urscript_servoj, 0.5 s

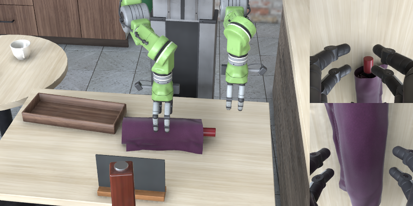R joints -27 4 28 69 137 122 -18, 474 3 83, 3 0 -100, -100 -6 -3, 92, tips 18 -54 147, 18 54 147, -18 53 146, -18 -54 147. L joints 6 -27 66 67 130 134 -54, 439 233 148, 0 0 -100, 100 2 0, 32, tips 18 24 147, 18 -24 147, -18 -24 146, -18 24 147. Torso joints 823. Base. Camera 1856 231 1069, -82 -15 -55, -17 99 -2
servoj([-0.4796, 0.0624, 0.4822, 1.2041, 2.3887, 2.1374, -0.3202]) # right
rq_move(69) # right
set_thumb([0.018, -0.054, 0.147]) # right
set_index([0.018, 0.054, 0.147]) # right
set_middle([-0.018, 0.053, 0.146]) # right
set_ring([-0.018, -0.054, 0.147]) # right
servoj([0.0968, -0.4784, 1.1598, 1.1643, 2.2741, 2.3370, -0.9447]) # left
rq_move(190) # left
set_thumb([0.018, 0.024, 0.147]) # left
set_index([0.018, -0.024, 0.147]) # left
set_middle([-0.018, -0.024, 0.146]) # left
set_ring([-0.018, 0.024, 0.147]) # left
set_torso([0.823])
set_base([0.000, 0.000, 0.0000])

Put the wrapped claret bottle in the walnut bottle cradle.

servoj([-0.4791, 0.1233, 0.3478, 1.1293, 2.5128, 1.9056, -0.2013]) # right
rq_move(98) # right
set_thumb([0.018, -0.049, 0.147]) # right
set_index([0.018, 0.045, 0.146]) # right
set_middle([-0.018, 0.042, 0.146]) # right
set_ring([-0.018, -0.044, 0.146]) # right
servoj([0.0960, -0.4795, 1.1615, 1.1648, 2.2729, 2.3390, -0.9454]) # left
set_index([0.018, -0.025, 0.147]) # left
set_base([0.000, 0.000, -0.0001])
